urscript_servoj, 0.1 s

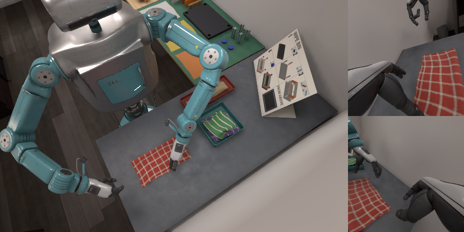R joints 32 57 -34 102 81 -49 6, 488 -237 923, -8 42 -90, 92 38 9, 18, tips 15 24 125, 15 70 125, 6 44 74. L joints 99 21 -132 92 54 -17 60, 500 44 855, -7 -7 -99, -72 70 0, 96, tips 15 12 123, 21 -106 124, 4 -106 125. Torso joints 333. Base. Camera 719 -42 1781, -40 19 -90, 52 86 -5
servoj([0.5590, 0.9876, -0.5889, 1.7889, 1.4102, -0.8497, 0.1088]) # right
rq_move(206) # right
set_thumb([0.015, 0.024, 0.125]) # right
set_index([0.015, 0.070, 0.125]) # right
set_middle([0.006, 0.044, 0.074]) # right
servoj([1.7276, 0.3677, -2.2983, 1.6028, 0.9450, -0.2900, 1.0498]) # left
rq_move(0) # left
set_thumb([0.015, 0.012, 0.123]) # left
set_index([0.021, -0.106, 0.124]) # left
set_middle([0.004, -0.106, 0.125]) # left
set_torso([0.333])
set_base([0.000, 0.000, 0.0000])

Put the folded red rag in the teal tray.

servoj([0.5587, 0.9877, -0.5886, 1.7877, 1.4116, -0.8494, 0.1071]) # right
rq_move(205) # right
set_thumb([0.015, 0.023, 0.125]) # right
servoj([1.7403, 0.3370, -2.3349, 1.5834, 1.0176, -0.2328, 0.9624]) # left
set_thumb([0.015, 0.011, 0.123]) # left
set_index([0.021, -0.104, 0.124]) # left
set_middle([0.004, -0.105, 0.125]) # left
set_base([0.000, 0.000, -0.0001])
